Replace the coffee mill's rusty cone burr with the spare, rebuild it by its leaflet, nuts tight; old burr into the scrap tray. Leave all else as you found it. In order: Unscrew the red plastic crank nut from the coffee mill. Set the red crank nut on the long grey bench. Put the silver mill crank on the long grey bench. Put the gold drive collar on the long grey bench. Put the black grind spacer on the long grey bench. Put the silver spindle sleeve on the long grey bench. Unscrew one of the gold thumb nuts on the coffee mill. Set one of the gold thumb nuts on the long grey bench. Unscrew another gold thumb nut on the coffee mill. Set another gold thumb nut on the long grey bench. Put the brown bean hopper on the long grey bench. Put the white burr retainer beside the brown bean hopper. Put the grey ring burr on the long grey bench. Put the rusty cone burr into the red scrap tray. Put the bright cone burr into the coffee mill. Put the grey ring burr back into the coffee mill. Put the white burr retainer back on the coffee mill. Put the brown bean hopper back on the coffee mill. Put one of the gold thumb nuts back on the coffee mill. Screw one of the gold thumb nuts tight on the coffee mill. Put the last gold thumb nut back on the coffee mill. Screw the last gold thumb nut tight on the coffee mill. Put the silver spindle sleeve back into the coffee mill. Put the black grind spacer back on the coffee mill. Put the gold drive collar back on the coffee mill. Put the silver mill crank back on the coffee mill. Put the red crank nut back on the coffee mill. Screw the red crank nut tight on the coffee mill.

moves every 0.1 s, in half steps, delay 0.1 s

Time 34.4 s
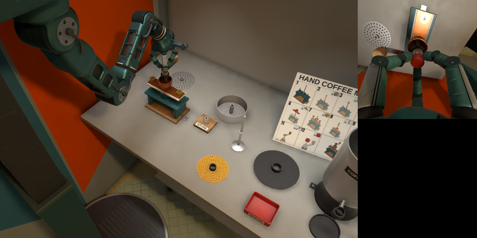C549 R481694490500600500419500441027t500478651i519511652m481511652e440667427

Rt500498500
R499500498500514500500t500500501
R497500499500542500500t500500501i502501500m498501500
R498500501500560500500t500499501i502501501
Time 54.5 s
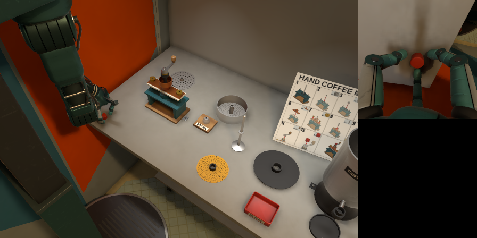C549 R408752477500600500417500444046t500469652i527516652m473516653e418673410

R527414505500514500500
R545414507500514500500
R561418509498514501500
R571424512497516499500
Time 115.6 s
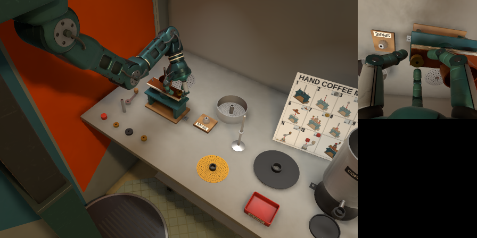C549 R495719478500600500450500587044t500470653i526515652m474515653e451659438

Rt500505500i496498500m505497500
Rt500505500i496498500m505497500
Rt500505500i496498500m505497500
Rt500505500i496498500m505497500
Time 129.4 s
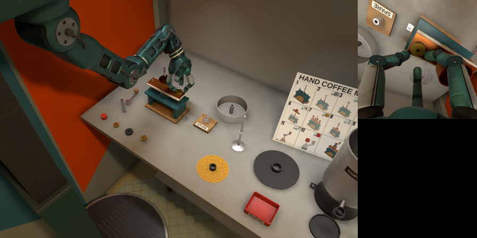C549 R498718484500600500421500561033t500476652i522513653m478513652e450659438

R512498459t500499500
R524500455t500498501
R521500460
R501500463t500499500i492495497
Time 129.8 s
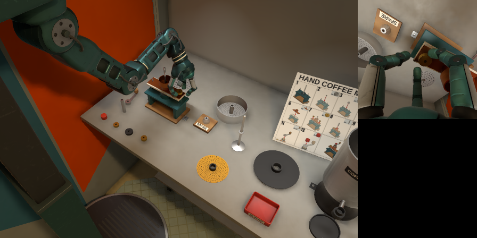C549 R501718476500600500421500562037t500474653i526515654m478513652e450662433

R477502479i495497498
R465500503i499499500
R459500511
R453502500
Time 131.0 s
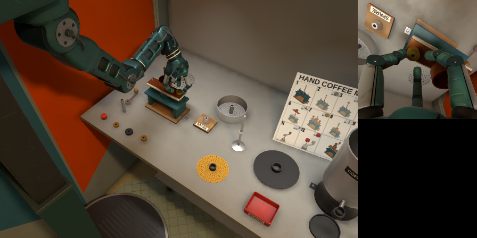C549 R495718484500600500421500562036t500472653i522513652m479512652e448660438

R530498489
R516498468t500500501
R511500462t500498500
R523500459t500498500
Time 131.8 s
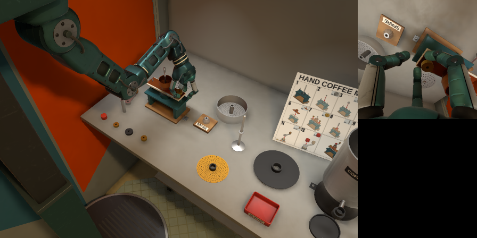C549 R499718473500600500421500562034t500475652i521512652m477513652e447664430

R459500509i501501500
R455502500m505497499
R477502500498508501500
R513500518500524500500m508495498
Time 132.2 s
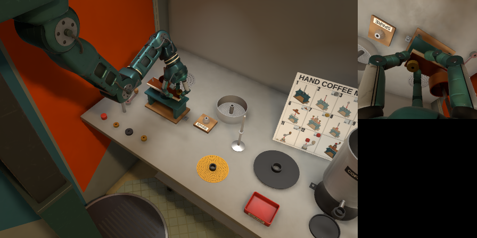C549 R492718475501600500423500563037t500475652i522513652m474515653e444665429

R529500526501526502500m507496498
R521500516m506497498
Rm500500501
R498498501m498501501
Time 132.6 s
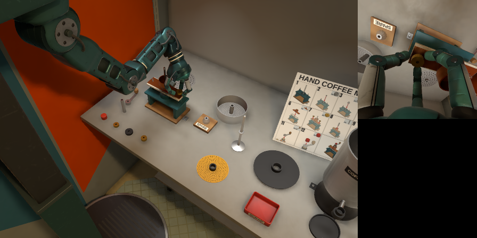C549 R496718479500600500430500572032t500475652i522513652m480511652e448662435

hold
Rm498501500
Rt500502500i498499500m503498500
Rt500504500i497498500m504497500
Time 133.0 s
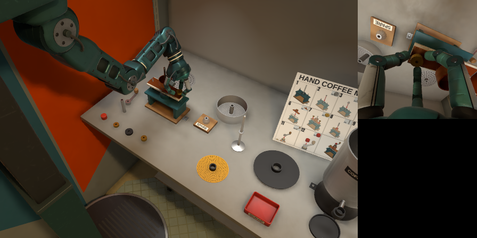C549 R495718478500600501430500572033t500475652i522512652m479512652e448662435

Rt500504500i497498500
Rt500504500i496498500m505497500
Rt500504500i496498500m504497500
Rt500499500i496498500m502499500
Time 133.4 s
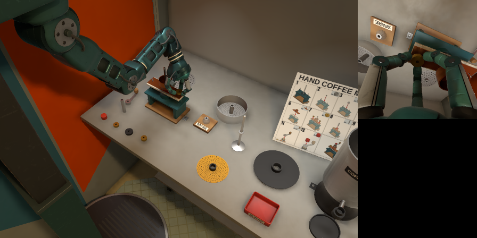C549 R495718478500600501430500572024t500479653i518510652m483510653e448662435

Rt500503498i496498498m505497497
Rt500508496i491495495m510494494
R500500500500498500500
R500498500500486500500
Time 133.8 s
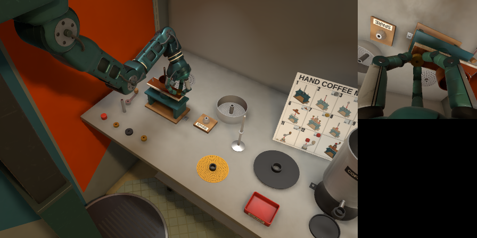C549 R495718479500600500430500571022t500480652i517510652m484509652e448662435

R500498500499472498500
R500498500499464498500
R499496498500464500500
R500496500500464500500
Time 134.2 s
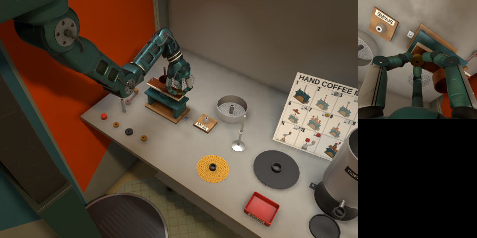C549 R495717478500600500415500553022t500480652i517510652m484509652e446664431

R500496500500466500500
R500492500500472500500
R499486498500478500500
R495474493500488500500
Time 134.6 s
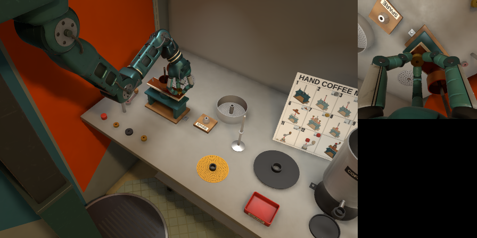C549 R495716478500600500405500533022t500480652i517510652m484509652e444666428

R487466483
R468476461500504500500
R452494439500508500500
R446512424500508500500
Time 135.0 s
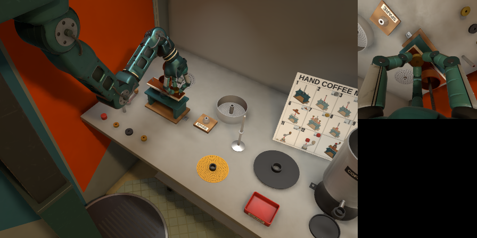C549 R489711470500600500406500534022t500480652i517510652m484509652e439670421

R448524419500508500500t500508497i490493495m510493495
R453536419500510500500t500507498i491494496m509494496
R458546422501510502500t500506498i492495496m508494496
R466554425499508503500i492495496m508494496
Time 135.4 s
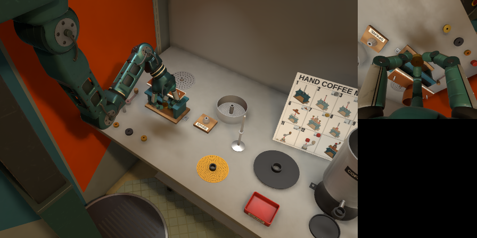C549 R479718453500600501408500540022t500480652i517510652m484509652e429674404

R468560427498508501500i492495496m508494496
R472568431500508500500
R475574439500508500500
R480580452498506501500t500507497i491494495m509494495
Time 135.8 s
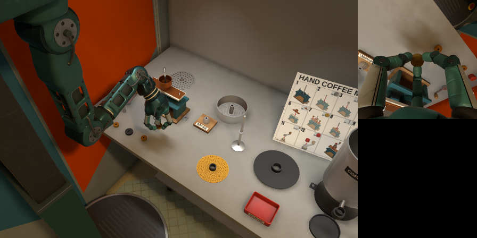C549 R473733437500600500411500546022t500480652i517510652m484509652e421674390

R486580469t500508497i490493495m510493495
R494570483t500509496i489493494m512492494
R497560493t500510496i488492494m512492494
R499544498i488492494m512492494
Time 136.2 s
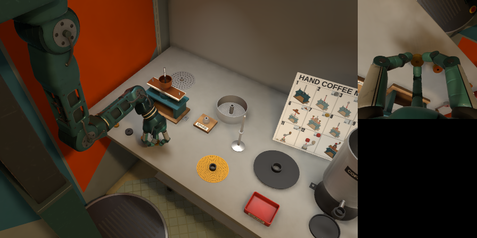C549 R471749433499600500412500547021t500480652i517510652m484509652e419674388

R500530500i488492494m512492494
R500516500i488492494m512492493
Rt500506497i493494496m508494495
Ri493494496m508494496
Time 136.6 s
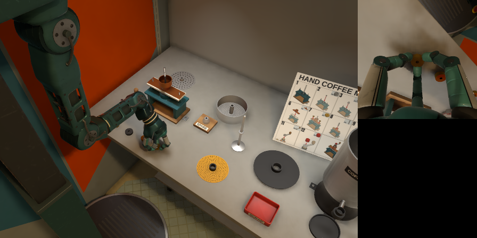C549 R471753433500600500412500547021t500480652i517510652m484509652e420674389

Ri492494496m508494496
Rt500505498i494496497m506495497
Rt500502499i498498499m502498499
Rt500499500i501500500m499500500
Rt500499500
Rt500498500i501501500m499501500
Rt500498500i502501500m498501500
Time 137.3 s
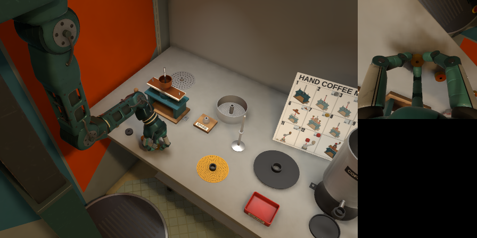C549 R471753433500600500411500547026t500478652i519511652m482510652e420674389

Rt500494500i505503500m493504500
Rt500489500i510506500m489506500
Rt500485500i514508500m486508500
Rt500483500i516509500m484509500
hold
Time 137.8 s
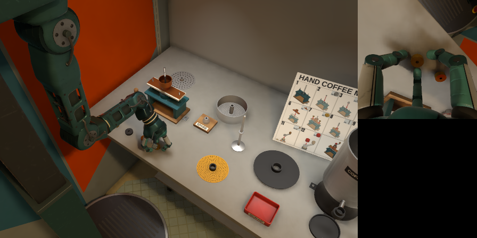C549 R471753433500600500411500547054t500464652i530517652m470517653e420674389

hold
hold
hold
R501494502
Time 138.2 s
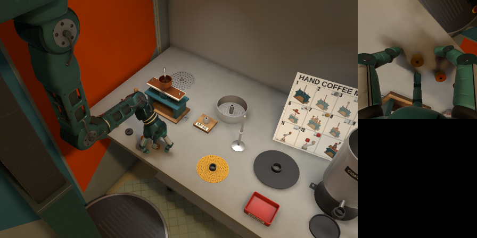C549 R471753433500600500411500547073t500455652i539522652m461522652e420674389

R501462504502494499500
R501428508502486499500
R504410522500480500500
R505404537498478501500
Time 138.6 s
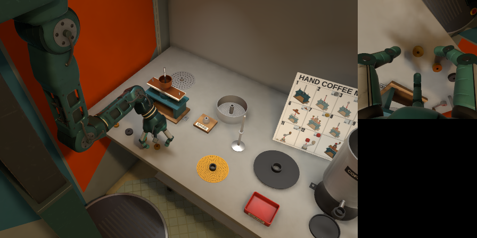C549 R471740435500600501408500538073t500455652i539523652m461522652e419674387

R508406550498478501500
R512410560500478500500
R513412563500478500500
R512412562501480502500
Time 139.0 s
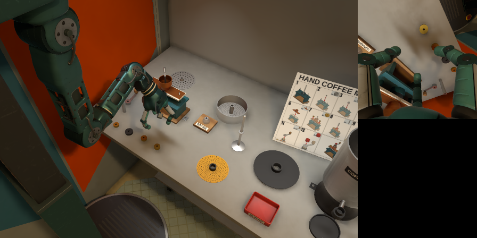C549 R473720447501600500403501522073t500455652i539523652m461522652e424675395

R510412560501480502500
R511414562500478500500
R512416566500478500500
R513420570498478501500
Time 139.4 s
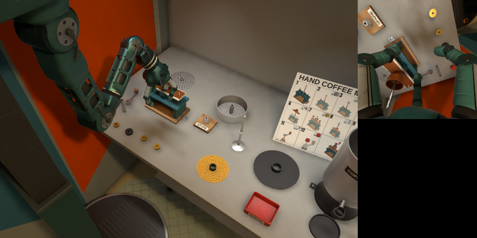C549 R476701461501600500400501506073t500455652i539523652m461522652e431673410

R514430578498478501500
R516444588501478502500
R519464596501478502500
R519488596502478499500
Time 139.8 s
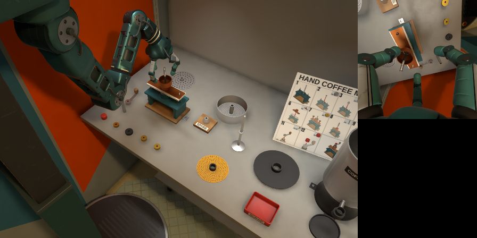C549 R479688480500600499401500489073t500455652i539523652m461522652e439667428

R513534568502486499500
R507574536502494499500
R502590512
R498588501
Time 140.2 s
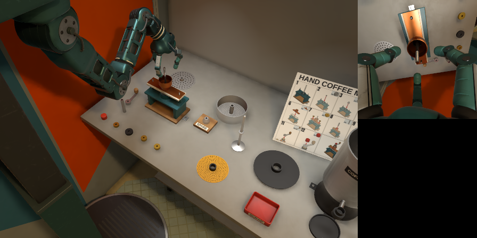C549 R481700490500600499402500482073t500455652i539523652m461522652e439666431

R499574498
R499556498
R500530500
R499510498
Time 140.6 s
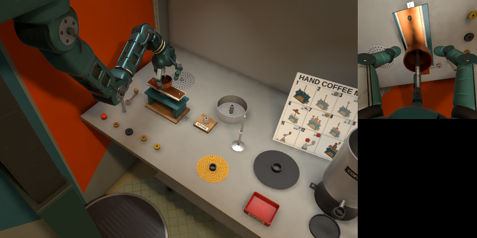C549 R481712490500600500402500483073t500455652i539523652m461522652e438668428

hold
hold
Rt500502500i498499500m502499500
Rt500504500i496498500m504498500
Rt500504500m504498500
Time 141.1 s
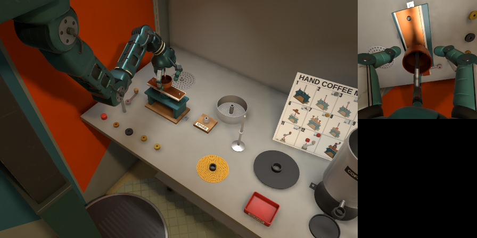C549 R480713490500600500402500483072t500456652i538522652m462522652e438668427

Rt500504500i496498500m504497500
Rt500504500i496498500m504497500
Rt500504500i496498500m504497500
Rt500504500i496498500m504497500
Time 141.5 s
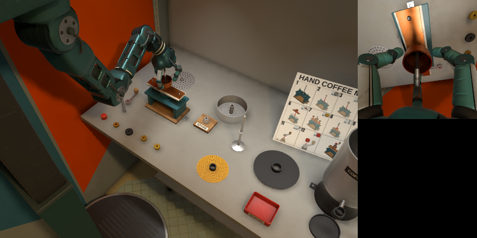C549 R480713490500600500402500483061t500461652i534519652m467519653e438668427

Rt500504500i496498500m504497500
Rt500504500i496498500m504497500
Rt500502499i496498499m504498498
Rt500509497i488493496m512493495
Rt500515495i481489493m519489492
R500498500t500516495i480488492m520488492
R500488500
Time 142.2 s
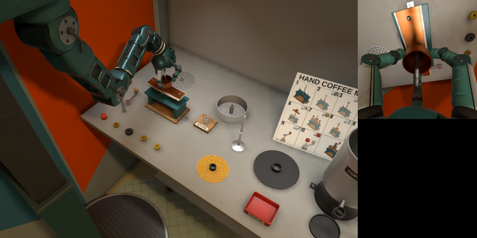C549 R480713490500600500402500483052t500465652i530517652m471517652e438668427

R500476500
R500468500
R500462500
R500446500
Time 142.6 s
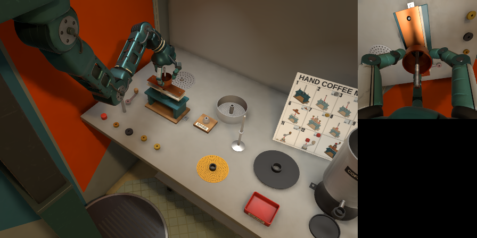C549 R480707490500600500402500483052t500465652i530517652m471517652e438667428

R500430500
R500418500
R499414498
R493418488
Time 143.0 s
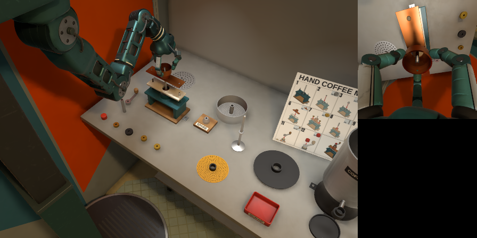C549 R480692490500600501402501483052t500465652i530517652m471517652e440664434

R485432471
R472468442
R461506419
R458542415
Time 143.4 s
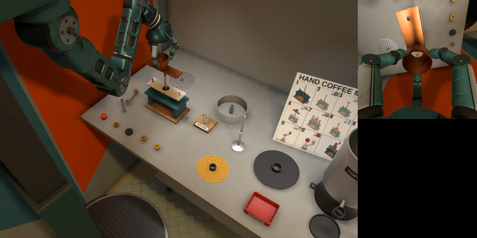C549 R476681481500600501402501483052t500465652i530517652m471517652e438667428

R464566428
R473584446
R481596460
R484602470
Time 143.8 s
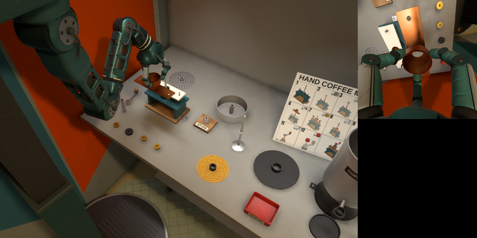C549 R469696466500600500402500483052t500465652i530517652m471517652e430674409

R486602473
R486602473
R488602474
R491600482500500500500
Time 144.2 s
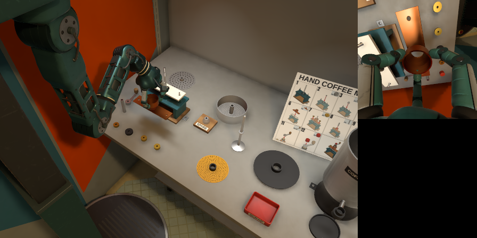C549 R466719460500600500402500483052t500465652i530517652m471517652e425675396

R495596487
R498584494
R499568496
R499548498
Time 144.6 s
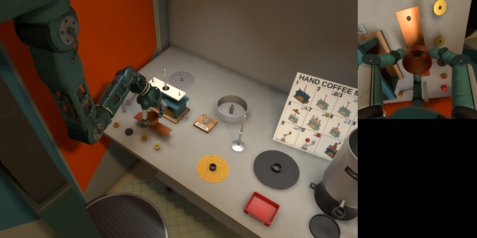C549 R465739458500600500402500483052t500465652i530517652m471517652e424675394

R499534498t500516495i481488492m519488493
R500518500i481488492m519488493
Ri481487492m519488493
Ri481487492m519488492
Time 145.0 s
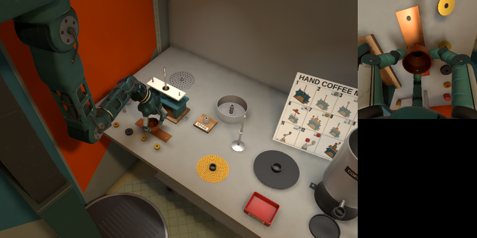C549 R465746458500600500402500483052t500465652i530517652m471517652e424675395

Ri481487492m519488492
Rt500512497i485490495m514491495
Rt500504499i495497499m505497499
Rt500499500i501500500m499500500
Rt500499500
Rt500498500i501501500m499501500
Rt500498500i502501500m498501500
Rt500494500i505503500m494504500
Rt500491500i509505500m490506500
